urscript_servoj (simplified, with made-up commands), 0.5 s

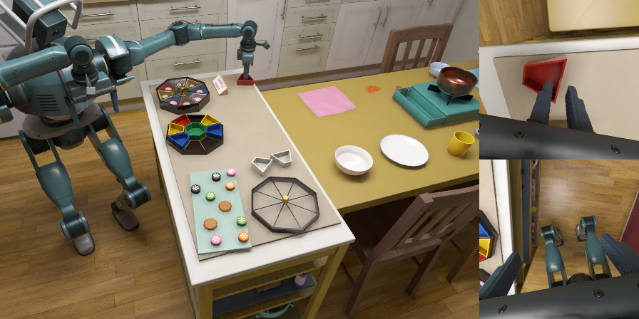R joints 125 11 -88 92 -55 98 -97, 352 21 254, 0 0 -100, 0 -100 0, 110. L joints 94 106 -83 64 84 -100 11, 189 746 71, -1 0 -100, 81 -59 -1, 20. Torso joints 258. Base. Camera 1279 -212 937, -54 47 -70, 62 78 5
right: servoj([2.1823, 0.2000, -1.5278, 1.6005, -0.9620, 1.7027, -1.6852])
right: rq_move(0)
left: servoj([1.6330, 1.8473, -1.4411, 1.1213, 1.4658, -1.7407, 0.2004])
left: rq_move(209)
set_torso([0.258])
set_base([0.000, 0.000, 0.0000])

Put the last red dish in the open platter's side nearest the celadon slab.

left: servoj([1.6315, 1.8530, -1.4655, 1.1317, 1.4775, -1.7118, 0.2041])
set_base([0.000, 0.000, -0.0004])
